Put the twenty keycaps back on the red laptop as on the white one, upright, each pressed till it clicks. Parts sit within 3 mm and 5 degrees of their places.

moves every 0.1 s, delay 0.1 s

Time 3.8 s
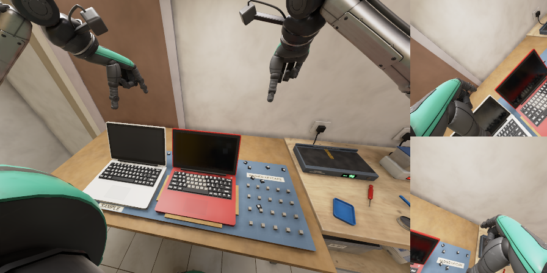C538 R548537354500600500540500592072t515488623i516605624m506544574r490540567l478539560e587532273 L445540351500600500460500408072t515512623i516395624m506456574r490460566l479461560e385547288 E523537

R501480500499500500500e494485501 L500479500e501480500
R501483500e495488501 L500482500e502484501
R500486501e495490501 L500486500e503488501
R500492501e495497501 L500492500e503495502
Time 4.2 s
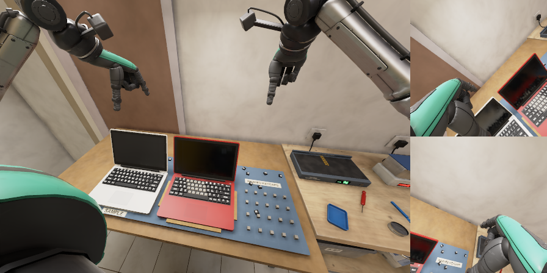C537 R549538355499600499540501592072t515488623i516605624m506544574r490540567l478539560e585534275 L446541353501600500460500408072t515512623i516395624m506456574r490460566l479461560e386546289 E523537

Re496503502 L500497500e503500502
Le502502502
hold
hold
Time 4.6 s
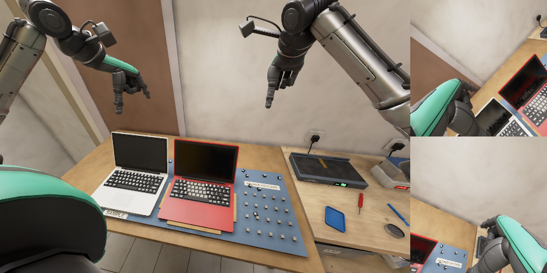C537 R549541356499600499540501592072t515488623i516605624m506544574r490540567l478539560e584537276 L446543353500600500460500408072t515512623i516395624m506456574r490460566l479461560e387550290 E523537

R500498499
hold
B501505504
B502515513
B504529523
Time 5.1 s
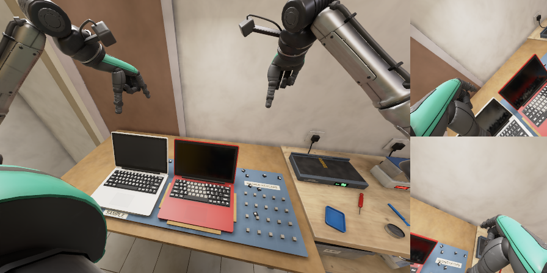C537 R549540356499600499540501592072t515488623i516605624m506544574r490540567l478539560e583537276 L446543353500600500460500408072t515512623i516395624m506456574r490460566l479461560e387550290 E523537

B506540532
L491502505499500499500 B507549538
B507552542
L497500501 B506551541
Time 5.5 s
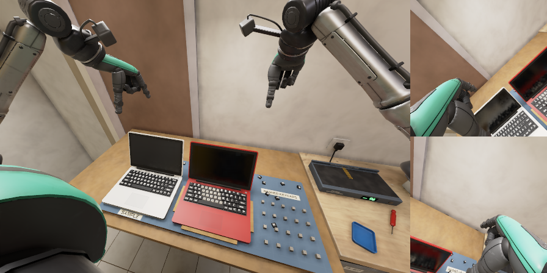C537 R549540356499600500540501592072t515488623i516605624m506544574r490540567l478539560e583537276 L446543353500600500460500408072t515512623i516395624m506456574r490460566l479461560e386549291 E523537

B505545537
B504537530
B504525521
B502512510
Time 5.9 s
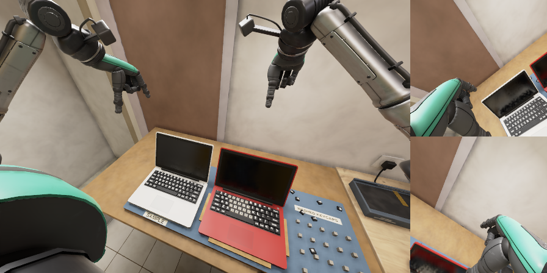C537 R550540355500600499540501592072t515488623i516605624m506544574r490540567l478539560e585537275 L446543353501600499460500408072t515512623i516395624m506456574r490460566l479461560e388549289 E523537

hold
hold
hold
hold
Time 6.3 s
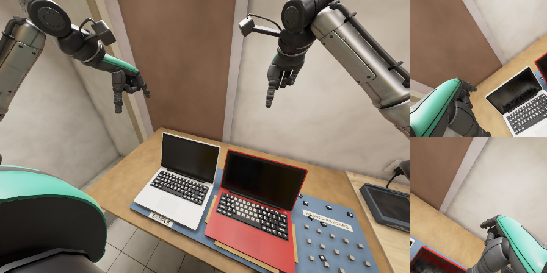C537 R549540355500600499540501592072t515488623i516605624m506544574r490540567l478539560e584537276 L446543353501600499460500408072t515512623i516395624m506456574r490460566l479461560e387549290 E523537

hold
hold
hold
hold
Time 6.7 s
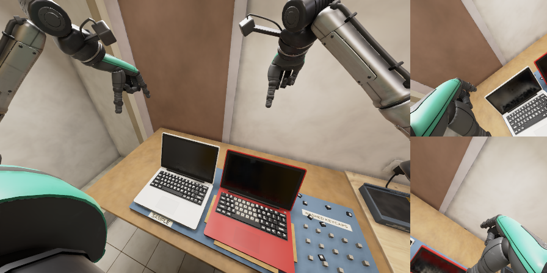C537 R549540355499600499540501592072t515488623i516605624m506544574r490540567l478539560e584537276 L446543353500600500460500408072t515512623i516395624m506456574r490460566l479461560e387549290 E523537

hold
hold
E493505
E470521
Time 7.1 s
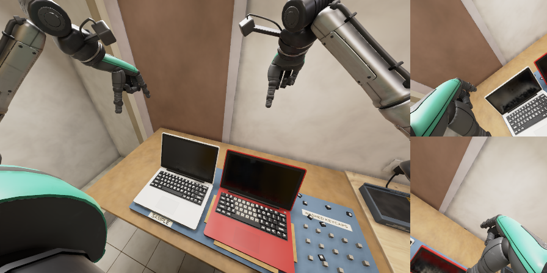C537 R549540356499600499540501592072t515488623i516605624m506544574r490540567l478539560e583537276 L446543353500600500460500408072t515512623i516395624m506456574r490460566l479461560e387549290 E523537

E438543
R500500500 E409563
E397571
E408564
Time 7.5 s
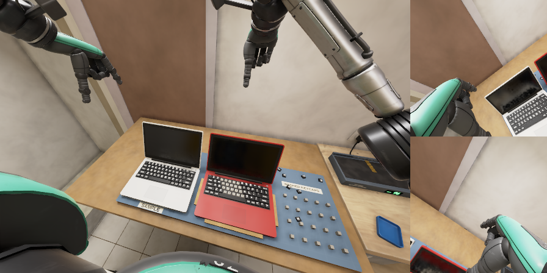C544 R525538364500600499522501598072t515488623i516605624m506544574r490540567l478539560e574535292 L424541343501600500478500402072t515512623i516395624m506456574r490460566l479461560e378547270 E512544

E438543
hold
hold
hold
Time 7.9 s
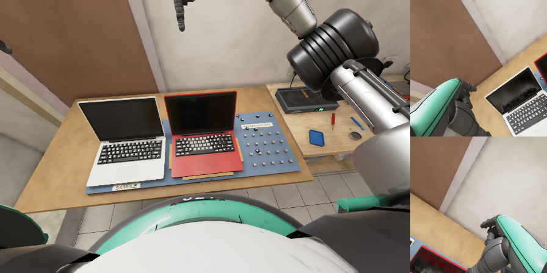C557 R483534369500600499491501600072t515488623i516605624m506544574r490540567l478539560e551531315 L394537317501600500509500400072t515512623i516395624m506456574r490460566l479461560e372543234 E494557

hold
hold
hold
R496508494500497499500t500503501i500498501e504502500 L501505504499501500500t500497501i500502501
R491517488500494498500t500508501i499492501e509502500 L501510508498502500500t500492501i500508501
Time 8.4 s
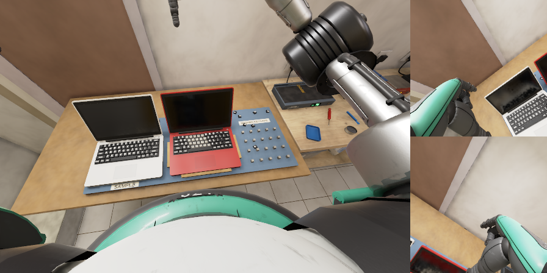C557 R481534369500600499489501599071t515488623i516605624m506544574r490540567l478539560e550531316 L392537316501600500511500401072t515512623i516395624m506456574r490460566l479461560e372543232 E493558

R487528481501491497500t500511501i499489501e512506500 L501516512497504500500t500498501i500502501
R485533478501489496500t500511501i500488501e507511500 L502518515497504500500t500491502i500509502m500500498r500499498l500499498
R483537476501487496500t500510498i500487492 L502520516497505500500t500496500i500504500m501500500r500499500l500499500
R483537475501487496500t500511492i500487487 L503520516496505500500t500495501i500506501r500500499
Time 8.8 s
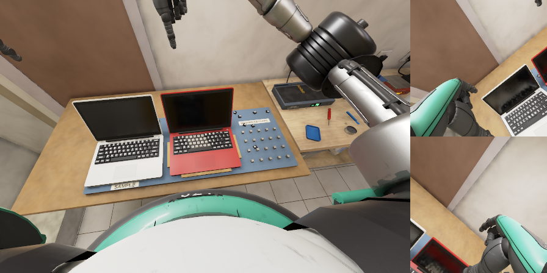C557 R476546361505600501476500597053t515500625i515592625m506544574r490540567l478539560e554533316 L393543321500600495506495400061t515505625i516403626m506456573r490460565l479461559e371540232 E493558

R483536475501487496500t500512485i501488483 L502520517496505500500t500495501i500503500m500500498r500500498l500500498
R483536475501488496500t500510484i501490489 L502520516496504500500m500500497r500500497l501500497
R483536475502488496500t501509489i502490495 L502520516496504500500r500500497
R483536475502488497500t501512495i501491499 L503520517497504500500m500500497r500500497l501499498
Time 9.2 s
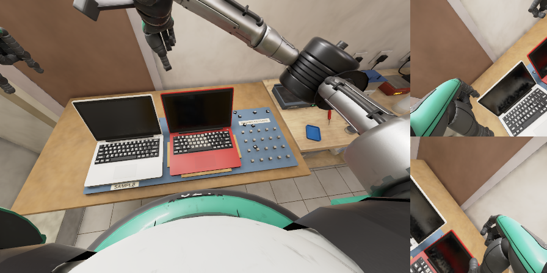C557 R469560351510599504459501591030t516514610i516576608m506544574r490540567l478539560e554541315 L394552327500599489499489401050t515499626i516413628m506456571r490460563l479461557e371524230 E493558

R483536475502487497500t501510498 L504520518498505500500m500500497r500500497l500500498
R483536476501487497500t500501499i500499499r500500499e498513497 L504520518499505499500m500500497l500500498
R482536475501488498500t500501499i500498499m500500497r500500497l501500498 L503520518499505499500m500500497r500499497l500500498
R483537475501488499500t500499500i500499500m501500500r500500499l501500500 L503521517500505500500m500500497l500499498
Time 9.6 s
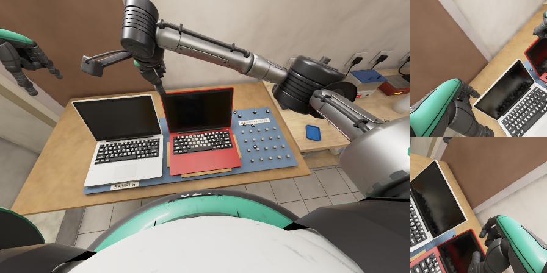C557 R462575341514599509444500583018t517523606i517569607m506544574r490540566l478539560e552548314 L395560334499599485492485401048t515498626i516414628m507456568r490460560l479460554e374508234 E493558

R483537475501487499500t500502500m500500501 L504521516500505500500m500500497
R484536475501487499500t501500500i500499500r500500501l500500501 L504520516500505500500m500499498r500499499l500499499
R483536475500488500500t501503499i501496499m500500499r500500499l500500499 L503520517500505500500r500499499
R483536475500488500500t501500500i500499500m500501500r500500501l500500501 L503520517500505500500r500499499
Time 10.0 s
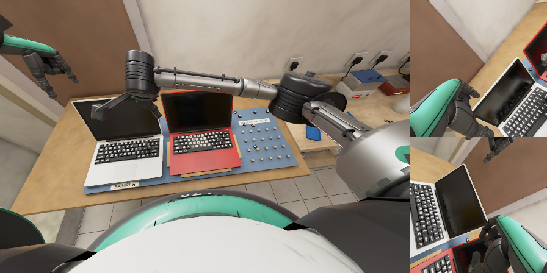C557 R455590331513598513430500572017t517524606i517568607m506543574r490540566l479539560e551554312 L396568340498599484485484402049t515498626i516414628m507456565r490459558l478459553e376504242 E493558

R483537476500488500500t500503500i500498500m500500499r500500499l500500499 L503521517500505500500
R483536475501487500500t500501501i500502501m500500501r500500501l500500501e493512494 L503521516500505500500
R483536475501487500500e492511494 L503520516500505500500
R483536475501488500500e491512492 L503520516500505500500
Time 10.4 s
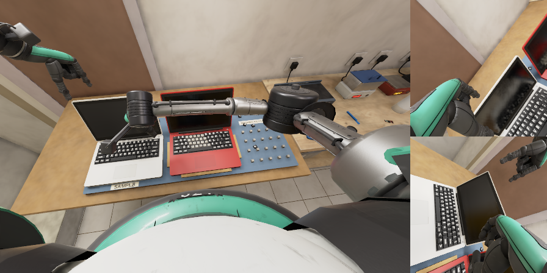C557 R448605321511598515419500558014t517526606i518566608m506544574r490540566l478539559e548561309 L397577347496599484479483404049t515498626i516414628m507455565r490458557l478459552e379503251 E493558

R483537475500488500500e490514491 L503520516500505500500
R483536475500487500500 L503520516500504500500
R484537475501487500500 L503520516500504500500
R483536475501488500500 L503518515500504500500
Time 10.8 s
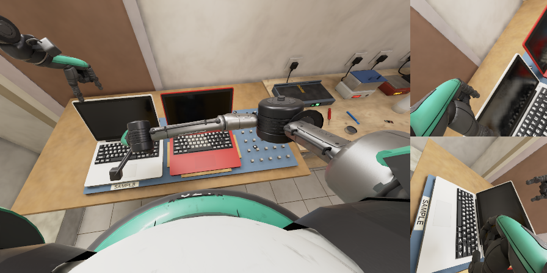C557 R441620311509598517410500543014t517526607i518567608m506544574r490540566l478539560e544566306 L398585353495598483473482405049t515498626i516414628m507455565r490458557l478459552e382505260 E493558

R484534476501489500500 L502514512500504500500
R485531478500489500500 L502511509
R488526482500491500500e492518484 L501506505501501500500
R491520486500493500500e496520483
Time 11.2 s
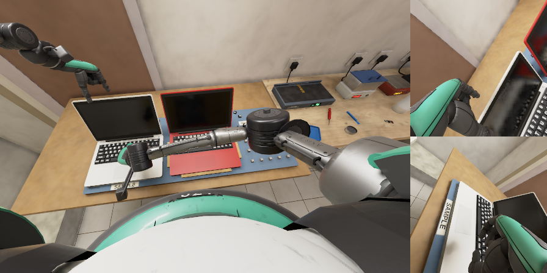C557 R434633302506598520404501528014t517526607i518567608m506544574r490540566l478539560e538571301 L399591358495598483469482407049t515498626i516414628m507455565r490458557l478459552e384508267 E493558

R495511492e499514488
hold
hold
hold
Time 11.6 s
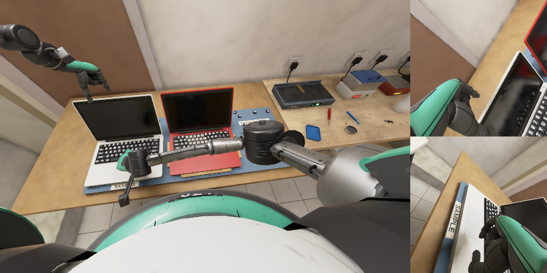C557 R432637299505598520403500524014t517526607i518567608m506544574r490540566l478539560e537577296 L399591358494599484468483407049t515498626i516414628m507455565r490458557l478459552e384508267 E493558

hold
hold
hold
hold
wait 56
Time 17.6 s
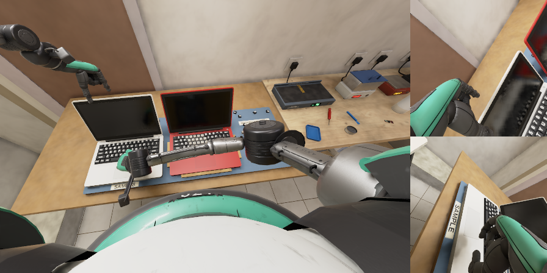C557 R432637299505598520403500524014t517526607i518567608m506544574r490540566l478539560e537577296 L399591358494599484468483407050t515498626i516412628m507455565r490458557l478459552e384508267 E493558

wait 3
R496513497e497512487 L497506495
R492526494e494522476 L494513490
R493527494501499500500e494521476 L492518487
R496518497e498513484 L492518487
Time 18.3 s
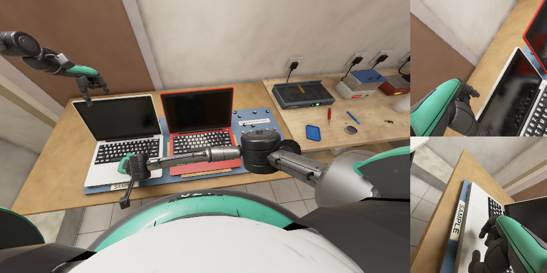C557 R430644298505598519403501524014t517526607i518567608m506544574r490540566l478539560e535581292 L397595356494598484468483407050t515498626i516412628m507455565r490458557l478459552e383509266 E493558

R499512500 L496517487
R501512500 L500516486
R502515500i499501501 L502510489
R503518500t500500501i499502502 L500505489i500499499
